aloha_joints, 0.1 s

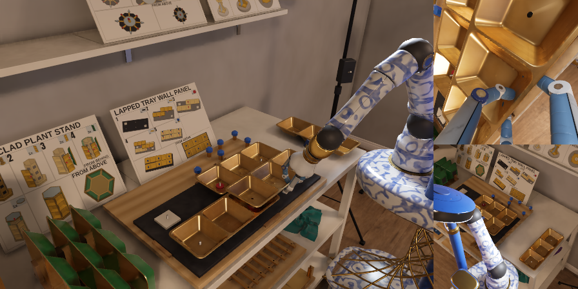R joints -80 31 -11 108 -39 38 -78, 330 424 95, 50 0 -86, -86 1 -50, 41, tips 0 8 134, 33 20 147, -32 21 146. Torso joints 520. Base. Camera -184 1306 810, 60 -63 -50, -72 -69 1
[-1.396, 0.546, -0.191, 1.878, -0.685, 0.658, -1.359, 0.29, 0.000, 0.008, 0.134, 0.033, 0.020, 0.147, -0.032, 0.021, 0.146, 0.520, 0.000, 0.000, 0.000]

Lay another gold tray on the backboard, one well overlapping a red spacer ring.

[-1.415, 0.558, -0.215, 1.881, -0.676, 0.639, -1.360, 0.26, 0.000, 0.018, 0.126, 0.029, 0.011, 0.146, -0.030, 0.012, 0.145, 0.520, 0.000, 0.000, 0.000]
